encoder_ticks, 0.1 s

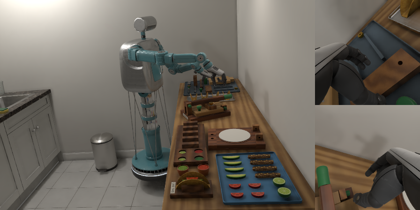R joints 88 32 -84 34 -99 51 -159, 703 -375 223, 4 16 -99, 97 -25 -1, 28, tips 14 17 124, 15 77 125, 6 43 74. L joints 27 23 -31 98 7 -79 43, 522 215 56, 0 0 -100, -98 -20 0, 72, tips 15 -3 124, 24 -90 125, 6 -91 125. Torso joints 405. Base. Camera 950 -2261 734, -34 89 -31, 94 32 -11
3053,2413,1096,2440,923,2626,242,28,14,17,124,15,77,125,6,43,74,2356,2309,1700,3169,2124,1148,2538,72,15,-3,124,24,-90,125,6,-91,125,405,0,0,2048

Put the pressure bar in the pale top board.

3053,2413,1096,2440,924,2626,242,28,15,17,124,15,78,125,6,43,74,2348,2304,1696,3147,2117,1171,2540,72,15,-3,124,24,-90,125,6,-92,125,405,0,0,2048
